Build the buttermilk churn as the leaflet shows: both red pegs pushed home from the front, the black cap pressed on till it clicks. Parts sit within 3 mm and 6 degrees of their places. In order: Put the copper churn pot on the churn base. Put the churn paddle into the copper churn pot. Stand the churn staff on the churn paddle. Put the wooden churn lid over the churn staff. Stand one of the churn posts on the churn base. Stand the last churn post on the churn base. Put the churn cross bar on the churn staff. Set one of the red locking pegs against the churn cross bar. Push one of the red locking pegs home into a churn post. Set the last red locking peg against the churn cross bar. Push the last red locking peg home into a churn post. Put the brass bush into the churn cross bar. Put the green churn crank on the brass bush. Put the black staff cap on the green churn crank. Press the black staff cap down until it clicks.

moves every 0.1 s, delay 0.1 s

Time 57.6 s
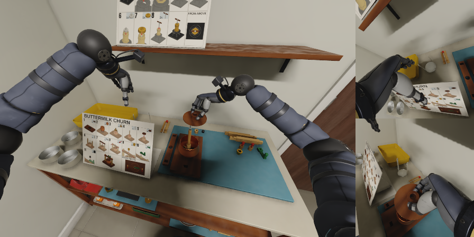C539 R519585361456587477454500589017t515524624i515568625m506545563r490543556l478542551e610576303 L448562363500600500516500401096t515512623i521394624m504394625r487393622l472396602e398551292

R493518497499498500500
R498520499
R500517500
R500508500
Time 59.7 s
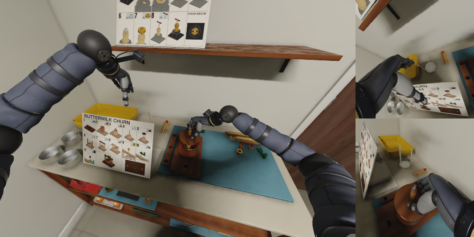C539 R516617360456587477452499588017t515524624i515568625m506545563r490543556l478542551e610589298 L448562363500600500516500401096t515512623i521394624m504394625r487393622l472396602e397551292

R500515499
R501511500
R500509500
R500505500
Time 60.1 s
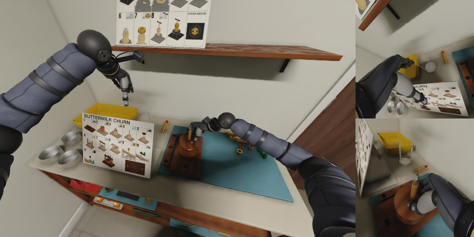C539 R516625360456587477452499588017t515524624i515568625m506545563r490543556l478542551e610591297 L448562363500600500516500401096t515512623i521394624m504394625r487393622l472396602e397551292

hold
hold
Rt500516496i503484496
Rt500506499i501495499
Rt500499500i500501500
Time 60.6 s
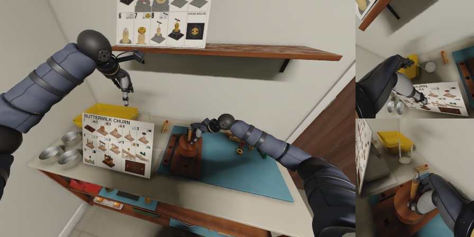C539 R516626360456587477452499588017t516524624i515568625m506545563r490543556l478542551e609592297 L448562363500600500516500401096t515512623i521394624m504394625r487393622l472396602e397551292

Rt500498500i499502500
Rt500497500i500503500
Rt500496500i500503500
Rt500487500i501512500m500499505r500500503l500499501
Rt499477499i500519500m500498507r500499504l501498505
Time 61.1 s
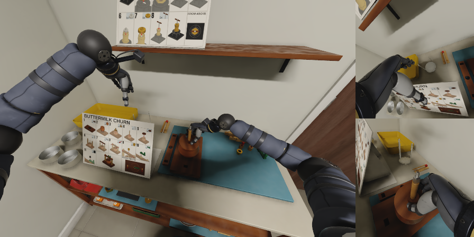C539 R516626360456587477452499588022t516521624i515572625m506545563r490543556l478542551e609592297 L448562363500600500516500401096t515512623i521394624m504394625r487393622l472396602e397551292

Rt499470498i500521500m500498507r500498507l500499504
Rt499475497m500500506l500499503
Rt500494500m500501504r500500503l500500502
Rt500506501m500501503r500500502
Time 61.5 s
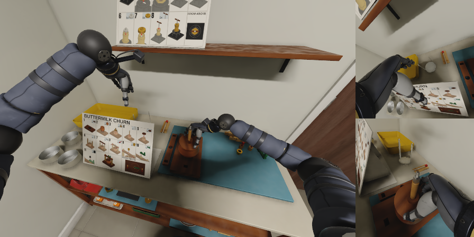C539 R516626360456587477452499588058t515495624i515593626m506542570r490541562l478540555e609592297 L448562363500600500516500401096t515512623i521394624m504394625r487393622l472396602e397551292

Rr500500502l500500502
Rt500505501
Rr500499501l500500502
R499499500r500499501
R499497500l501500501
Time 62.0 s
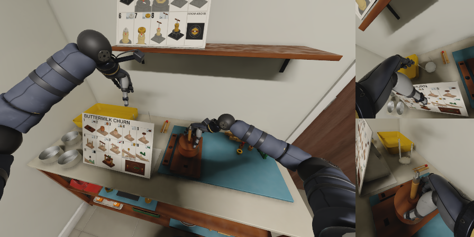C539 R516626360456587477452499588058t515497624i515596626m506544574r490541565l478540558e609592297 L448562363500600500516500401096t515512623i521394624m504394625r487393622l472396602e397551292

R500487499
R501475499l501499501
R502465500500500499500
R505462502500502498500
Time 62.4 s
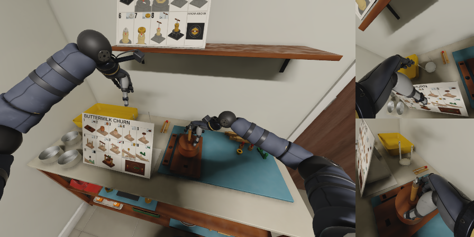C539 R516622359456587477452499588057t515497624i515596626m506544574r490540566l479540559e610590297 L448562363500600500516500401096t515512623i521394624m504394625r487393622l472396602e397551292

R517479505500505495500
R531500509501509492500
R540515511501512489500
R544521512501513488500
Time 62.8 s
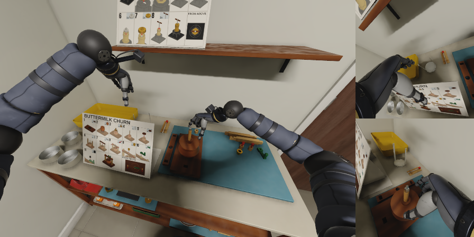C539 R522611361460589480457501590057t515497624i515596626m506544574r490540566l479539560e613585297 L448562363500600500516500401096t515512623i521394624m504394625r487393622l472396602e398551292

R545524513501514487500
R545525513501514487500e510494491
R545524513501513487500e508494493
R545523514501514487500
